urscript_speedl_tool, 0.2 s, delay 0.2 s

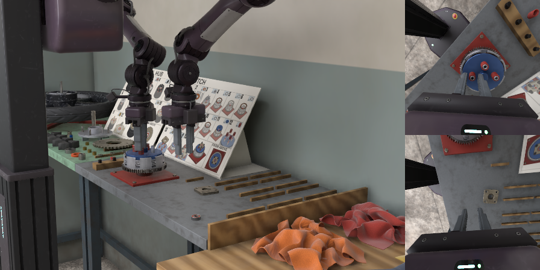R -51 376 1564, 0 100 0, 84 0 55, 24. L -184 403 1730, 0 100 0, 29 0 96, 24. Base. Camera 508, 0 21 98, 100 0 0

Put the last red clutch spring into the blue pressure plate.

speedl(in_tool([-0.002, 0.000, 0.000, 0.00, 0.00, 0.00]), a=5) # right
rq_move(200) # right
speedl(in_tool([0.099, 0.087, -0.051, 0.00, 0.00, 0.36]), a=5) # left
rq_move(180) # left
set_base([0.000, 0.000, 0.00])
